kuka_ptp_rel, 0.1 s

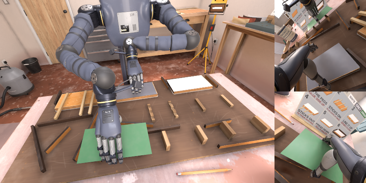R joints 68 22 -67 62 40 -65 45, 732 -157 81, 0 0 -100, 100 -8 0, 96, tips 15 -19 119, 21 114 119, 4 112 121, -12 113 118, -28 107 100. L joints 70 12 -95 119 32 -99 101, 408 -49 72, 1 -1 -100, -100 5 -1, 96, tips 15 28 114, 21 -121 115, 4 -121 116, -12 -122 112, -28 -117 93. Torso joints 635. Base. Camera 974 -116 482, -77 12 -63, 21 98 -6

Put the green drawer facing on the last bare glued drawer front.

R: PTP_REL {A1 0.28, A2 0.03, A3 0.20, A4 0.23, A5 0.13, A6 -0.49, A7 -0.10}
R: SET_ring({ring_x -0.1, ring_y -1.1, ring_z 0.2})
